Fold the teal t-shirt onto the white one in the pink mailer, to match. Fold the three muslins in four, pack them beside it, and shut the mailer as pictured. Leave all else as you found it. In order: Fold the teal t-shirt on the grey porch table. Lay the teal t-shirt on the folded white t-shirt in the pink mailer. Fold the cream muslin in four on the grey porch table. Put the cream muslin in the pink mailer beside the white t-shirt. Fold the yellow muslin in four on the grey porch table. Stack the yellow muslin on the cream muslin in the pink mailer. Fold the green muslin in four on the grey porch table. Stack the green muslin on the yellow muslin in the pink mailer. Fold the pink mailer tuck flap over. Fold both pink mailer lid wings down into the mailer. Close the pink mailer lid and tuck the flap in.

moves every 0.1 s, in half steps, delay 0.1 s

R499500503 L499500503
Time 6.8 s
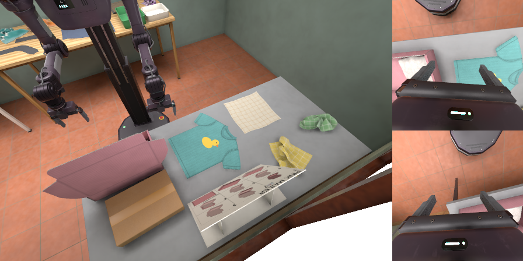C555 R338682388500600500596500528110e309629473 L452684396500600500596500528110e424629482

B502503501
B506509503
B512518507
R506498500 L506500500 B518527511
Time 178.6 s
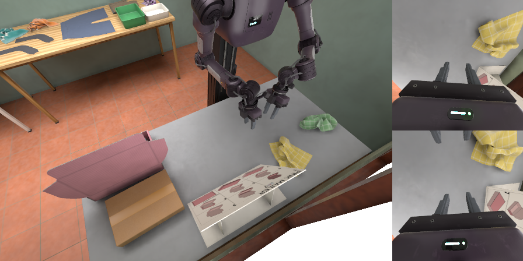C555 R563686381518598489547482414040e508644462 L589686395485595473547482413040e644637471

hold
hold
hold
hold
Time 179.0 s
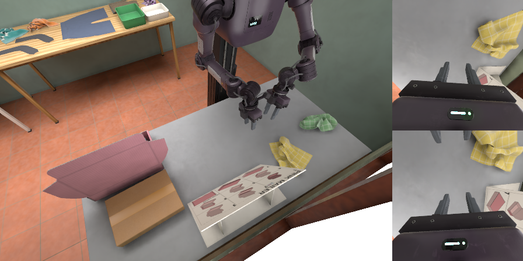C555 R563686380518598490547482413040e508645462 L590686394485595473547483413040e644637470

hold
R504500494496492501500 L510500498500492500500e512492498
R510500488492486503500 L518500498500484500500e526484497
R513500484491482503500 L524498496498480501500e531480497
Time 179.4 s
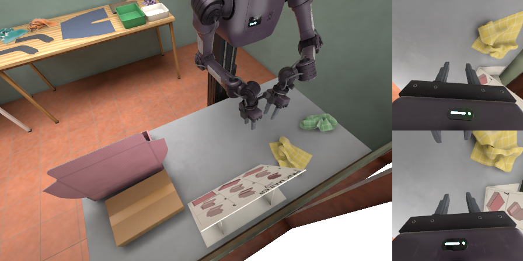C555 R563686380517598489549482415040e508645461 L590686394486595473549483415040e645636470

R515500484491480505500 L526500495499478503500e527482499
R517500483491478505500 L529500492499474503500e518490504
R518500481489476504500 L530500489499472503500
R520500478489474504500 L532500488499472503500
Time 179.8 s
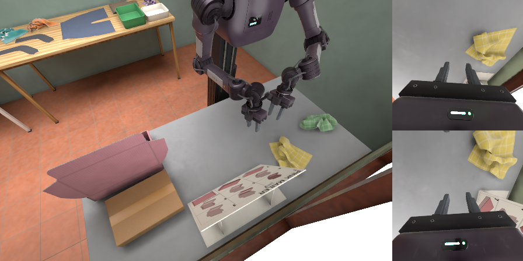C555 R567687376516598485562478425040e505647454 L596686393490595470563483425040e651632470

R521500475489472506500 L535502490498470501500
R523502475488472507500 L536502487498468501500
R524502472488472507500 L538502486499468503500
R524502472489472506500 L535502485497468503500
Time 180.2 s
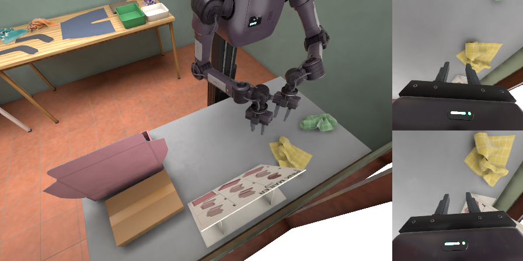C555 R572687370515597479577475442040e503648444 L604686390496594467579483442040e651633472

R526500473488472507500 L536502483497468503500
R526502473488474507500 L536504483499468503500
R523502470489474506500 L536502483496468501500
R525502470489474504500 L534502481496470501500
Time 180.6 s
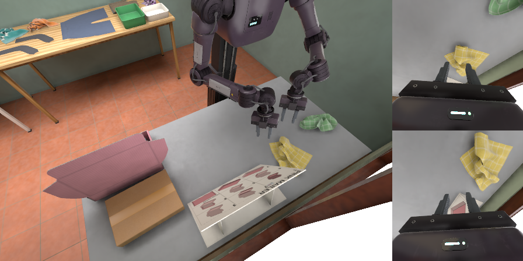C555 R578688364515595474589475462040e502648433 L613687386502594466592485464040e651633473

R526502473489474504497 L534504481497470503500
R524502472489476506500 L529504479497470503500
R526502471489478506500 L529504479494472502500
R526504471489478506500 L528504477494472502500
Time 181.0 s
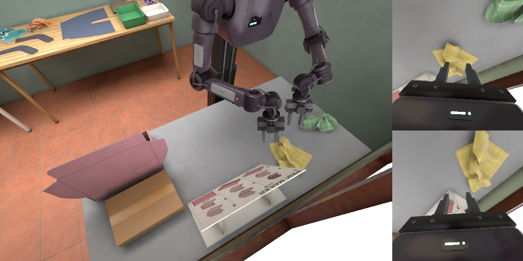C555 R584688357517594469596477482040e502646422 L620688381508593465598486486040e650634473

R526506473491478505500 L528508477495472504500
R528508471491478505500 L528510473495472504500
R529512468490478508500e511478443 L531516469492468503500
R530518466490478508500e514474439 L530522466492466503500
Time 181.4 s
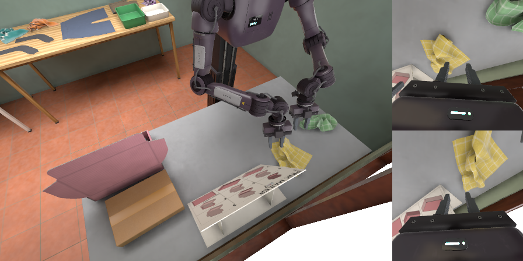C555 R590690350518592465598481500037e504643412 L627690375514592464599489508040e650634472

R532520465490478508500 L529526464493466505500
R532522465491478510500 L529528462491466505500
R533522467491478510500 L530530466491466503500
R531522469490478508500 L528528466492468503500
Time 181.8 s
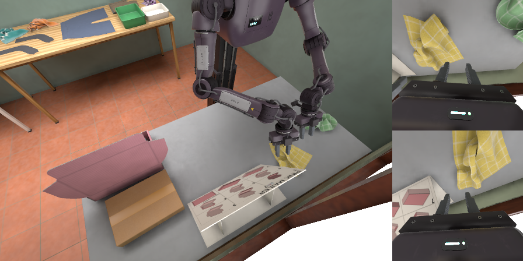C555 R597695342517591461598489518037e508637400 L634696367521591463593493535040e649633468

R528522471492480507500 L526528467493470505500
R524520472494484506500 L521526471493474505500
R522518477493486505500 L519524476494478502500
R517514483493490505500 L514518480496482501500
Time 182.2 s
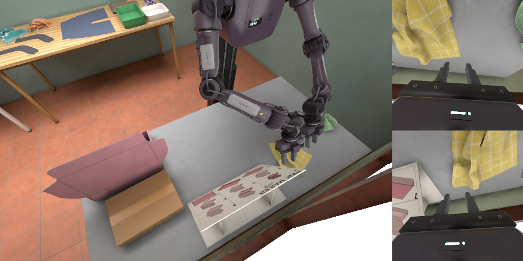C555 R604700335518589459594496533037e515633393 L640703359526590464583498556040e646632463

R510508488495492504500 L510510486496488501500
R505504496 L504504494498494501500
R501500502
hold
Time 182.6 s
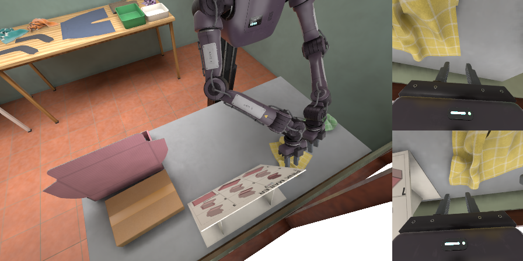C555 R607703331518588457592500539037e519631391 L642706356529589465577500564040e644632459

hold
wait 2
L501500504
hold
hold
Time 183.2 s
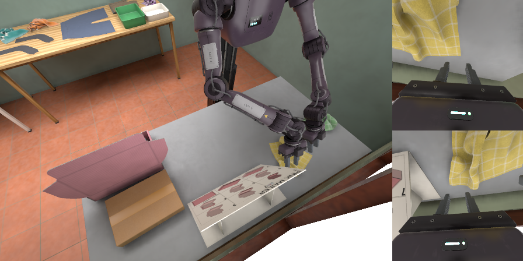C555 R607703332518588457592500539037e519631391 L642706356529589465577500564040e644632459

hold
L497508497500496500500
L493516492500494500500
L492522490499494498500
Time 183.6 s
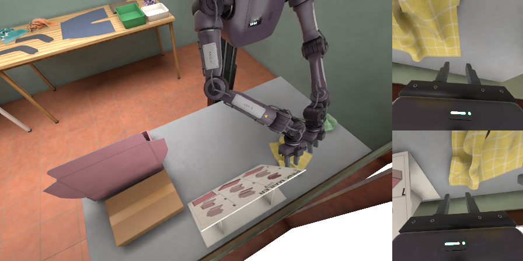C555 R607702332518588457592500539037e519631391 L642708355529589466576500565040e643632458

L494524489497492499500
L494524489498494501500
L495522491500496500500
L496520495
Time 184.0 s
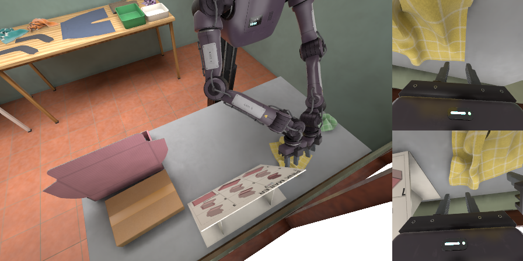C555 R607702332518588457592500539037e519631391 L641713353531589467573500569040e639631454

L497520499
L500520500
L499518498
L499512498
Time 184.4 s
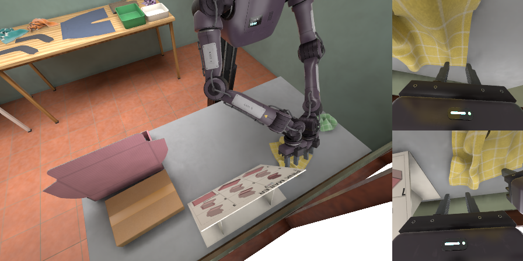C555 R607702332518588457592500539037e518631391 L641718352532589467572500569040e636631451

L498510501
L499504503500500500497
L499502504
hold
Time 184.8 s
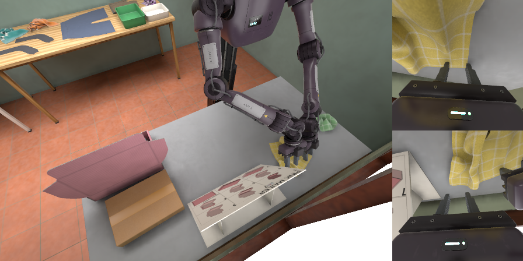C555 R607702332518588457592500539037e519631391 L641719351532589467572500569040e634630449

hold
hold
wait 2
L501502504500500500495
hold
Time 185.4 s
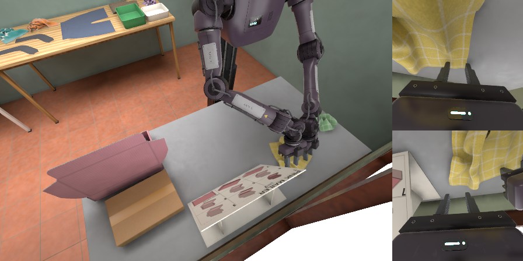C555 R607703332518588457592500539037e519631391 L641719351532589467572500569037e634630449

hold
hold
L501502504500500500496
hold
hold
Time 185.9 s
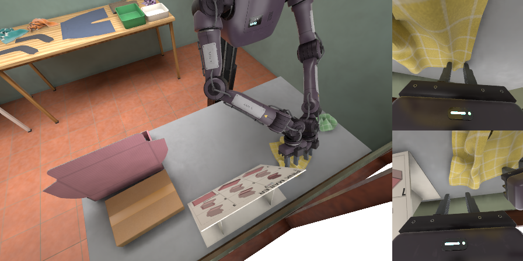C555 R607702332518588457592500539037e519631391 L641719351532589467572500569028e634630450

hold
L501502504500500500495
hold
L502502506
hold
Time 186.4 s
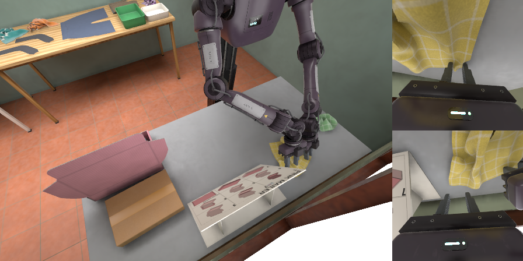C555 R607702332518588457592500539037e519631391 L641719351532589467572500569023e634631450

L501502504501500502495
hold
L501502504
hold
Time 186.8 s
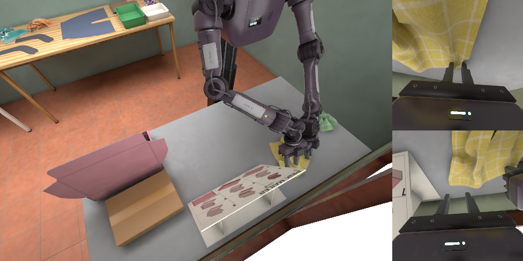C555 R607702332518588457592500539037e519631391 L641719351531589467572501569018e635631450

L501502504502500499495
Le501494491
L501502504500500500500
L501502504
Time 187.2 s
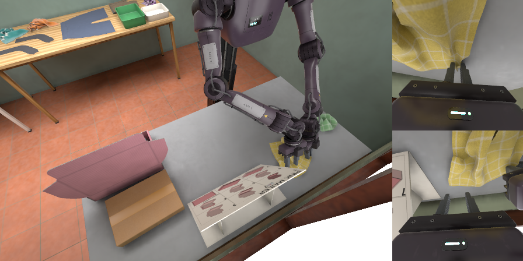C555 R607702332518588457592500539037e519631391 L641719351531589467572500569013e635630449

hold
L501502504500500500496
hold
hold
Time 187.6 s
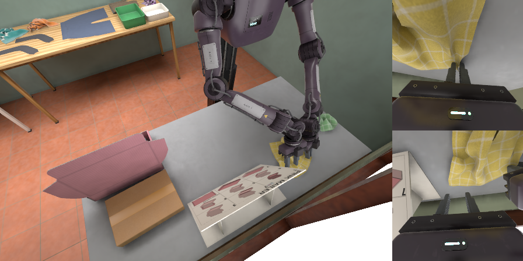C555 R607702332518588457592500539037e518631391 L641719352531589467572500569008e636630449

L501502504500500500497
hold
L501502504500500500505
L501502504500500500495
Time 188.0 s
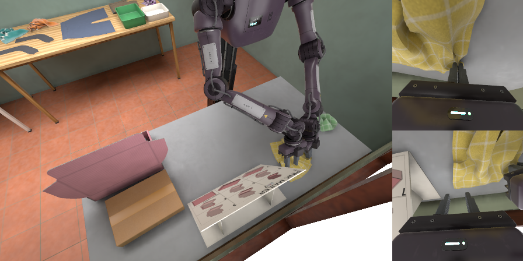C555 R607702332518588457592500539037e518631391 L641719351531589467572500569002e636630450

hold
L503502503
hold
hold
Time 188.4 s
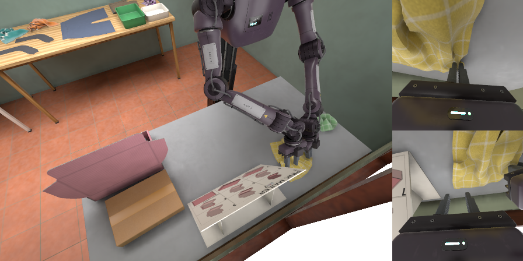C555 R607702332518588457592500539037e518631391 L642719351531589467572501569002e636630450

L501502504
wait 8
L505500513502502499500
L508498521502506499500
L510496528500510500500
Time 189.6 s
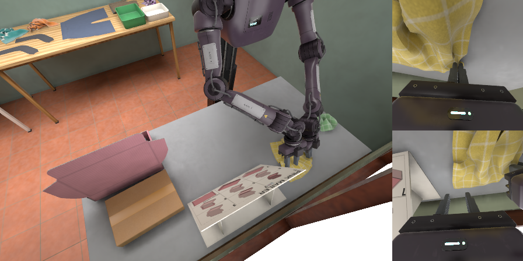C555 R607703332518588457592500539037e518631391 L642719352531589467573500568002e637630451

L509494531500512500500
L509492531500512500500
L507492531500512500500
L509492531500512500500
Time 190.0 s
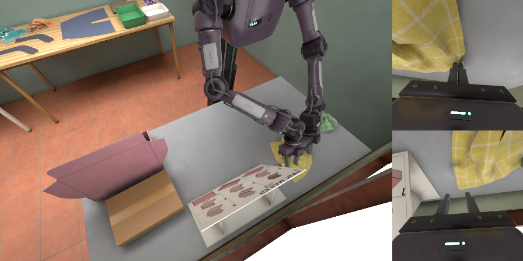C555 R607702332518588457592500539037e518631391 L644718358528589465578500562002e643632458

L508494529500512500500
L508496521500510500500
L504496516500506500500
hold
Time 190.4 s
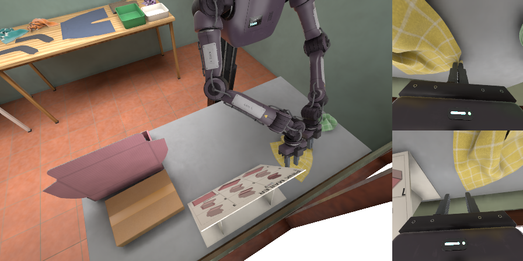C555 R607702332518588457592500539037e518631391 L646717364525589462583500555002e648632465

hold
hold
hold
R510496498500494500500
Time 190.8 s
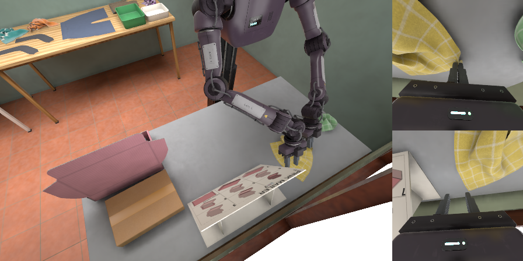C555 R607703332518588457592500539037e518631391 L646717365525589462584500555002e649632466

R521494494497488499500
R531492491497482497500 L501500502
R533492490497478497500
R536490489495478498500
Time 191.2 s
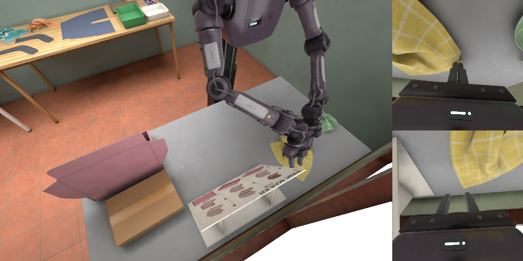C555 R612701330524587458588500548037e521629390 L646717365525589462584500555002e649632466

R538488488495478498500 L499498503
R535490491497478497500
R531490493497480497500
R525492493497484499500
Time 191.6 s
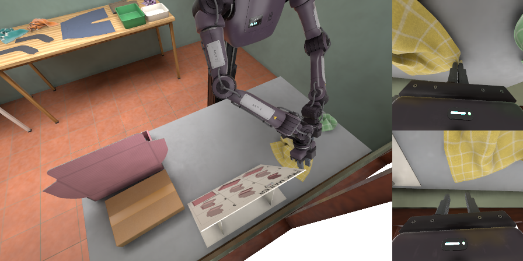C555 R621700327532586460578500562037e526626387 L646717365525589462584500555002e649632466

R518494496497488499500
R508496499
hold
hold
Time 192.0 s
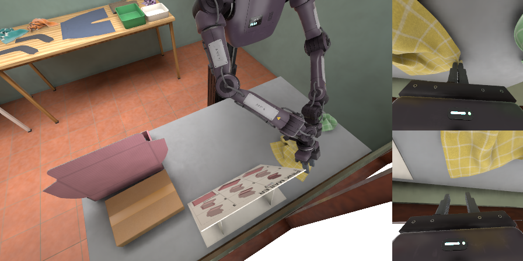C555 R624699326536585461573500568037e529624386 L646717365525589462584500555002e649632466

hold
R498504501
R498512501e505506496 L498498501e506508500
R499520503e502518495 Le510518503
R498526501e504528499 L500496500500502500500e508526505
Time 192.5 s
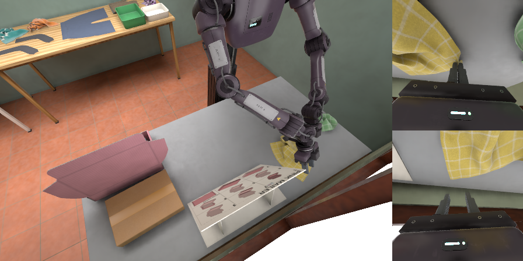C555 R624701326536585461574500568037e530624386 L646717365525589462584500555002e650633466

R499530503e504530501 L501496502e506530506
R499534503e504534499 Le506534506
R498532501e504534499 Le506534504
R498530501e504532499 Le503532501
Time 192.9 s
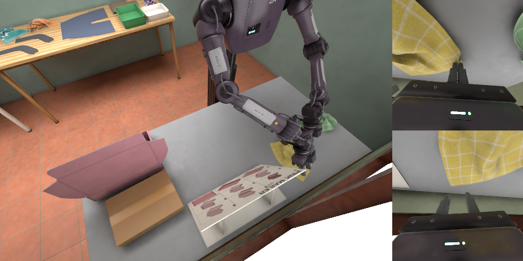C555 R624708326536585461574500568037e529632386 L646717365524589462584500554002e652639468

R499524503e504526501 L498500501e502526499
R499518503e504518501 Le500520500
R498510501e504510501 L500500500
hold
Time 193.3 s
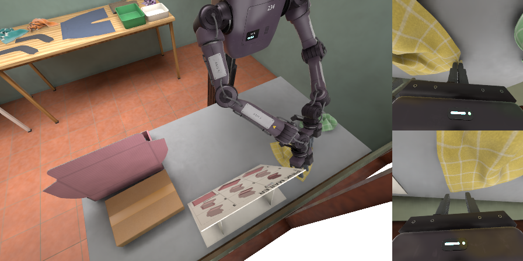C555 R624714326536585461574500568037e529638386 L646717365525589462584500554002e652645469

hold
R499506503
R499514504
R501520504
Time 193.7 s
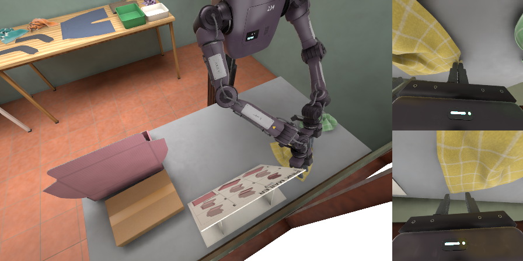C555 R624715326536585461574500568037e530638386 L646717365525589462584500554002e652646469

R501520502
R500516500 L499498503
R501512502
R499506503
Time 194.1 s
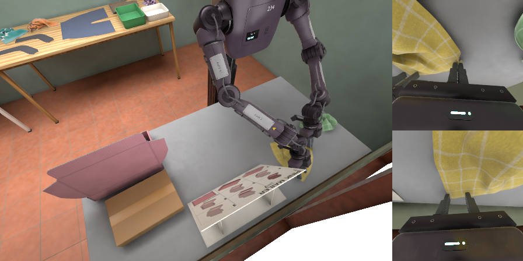C555 R625719327536585461573500568037e532638387 L646717365524589462584500554002e652646469

hold
hold
R496502501502500499495
hold
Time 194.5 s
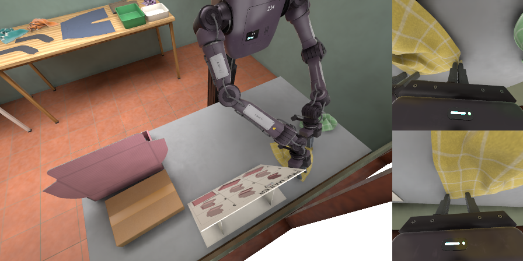C555 R625719327536585461573500568037e533638388 L646717365525589462584500554002e652646469

hold
hold
R496502501501500502495
hold
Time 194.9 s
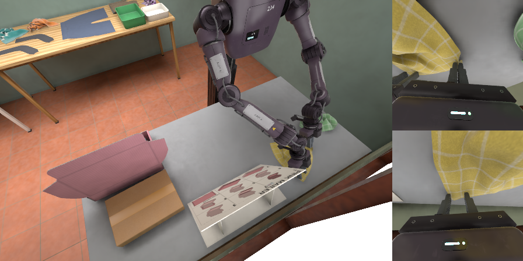C555 R625719327536585461573500568028e532638387 L646717365525589462584500554002e652646469

hold
R496502501
R496502501500500500495
hold
R496502501
